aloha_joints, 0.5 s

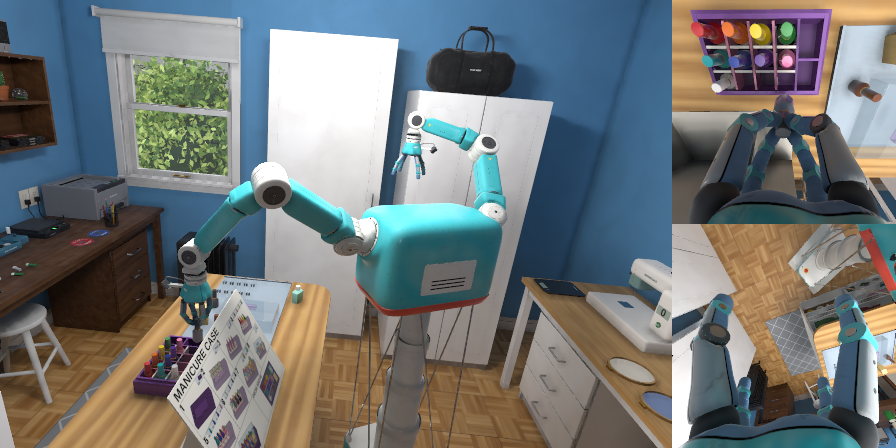R joints 131 53 -87 83 -48 104 151, 394 -141 523, 0 0 -100, 0 100 0, 126, tips 0 -73 123, 72 0 123, 0 72 123, -72 0 123. L joints 28 133 -99 97 -32 40 -43, 54 723 162, -1 1 -100, 94 34 0, 11, tips 0 11 123, 12 0 123, 0 -13 123, -12 0 123. Torso joints 564. Base. Camera -978 748 824, 87 -37 -33, -36 -93 8
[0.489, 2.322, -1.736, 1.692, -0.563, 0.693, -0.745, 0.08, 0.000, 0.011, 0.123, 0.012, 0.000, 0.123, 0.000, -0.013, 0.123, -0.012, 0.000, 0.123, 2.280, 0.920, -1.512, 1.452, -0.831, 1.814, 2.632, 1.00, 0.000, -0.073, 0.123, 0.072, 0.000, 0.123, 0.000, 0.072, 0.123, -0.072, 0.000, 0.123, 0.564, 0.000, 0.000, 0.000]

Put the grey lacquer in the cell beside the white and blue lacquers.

[0.652, 2.185, -2.068, 1.412, -0.323, 0.732, -1.080, 0.00, 0.000, 0.001, 0.117, -0.002, 0.000, 0.115, 0.000, 0.003, 0.115, 0.003, 0.000, 0.115, 2.280, 0.922, -1.513, 1.453, -0.831, 1.814, 2.632, 1.00, 0.000, -0.073, 0.123, 0.072, 0.000, 0.123, 0.000, 0.072, 0.123, -0.072, 0.000, 0.123, 0.564, 0.000, 0.000, 0.000]
